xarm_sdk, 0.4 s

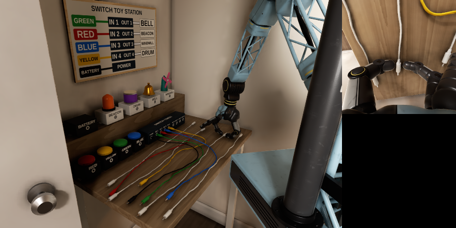R 649 36 5, 7 5 -100, 80 60 9, 18, tips 0 -22 158, 30 125 157, 0 20 160, -30 125 157. Base. Camera -346 504 528, 92 -17 -35, -18 -98 0
arm.set_servo_cartesian([649.4, 36.1, 5.0, 174.9, 0.1, 126.8])
arm.set_gripper_position(102)
arm.move_thumb(0.0, -21.8, 157.5)
arm.move_index(30.3, 124.8, 156.7)
arm.move_middle(0.0, 19.8, 160.0)
arm.move_ring(-30.3, 124.6, 156.8)
base.move(0.0, 0.0, 0.0)

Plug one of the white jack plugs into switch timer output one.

arm.set_servo_cartesian([649.5, 36.0, 6.6, 174.5, 0.1, 126.8])
arm.set_gripper_position(67)
arm.move_thumb(0.0, -18.1, 158.2)
arm.move_index(30.3, 124.9, 156.6)
arm.move_middle(0.0, 15.8, 160.0)
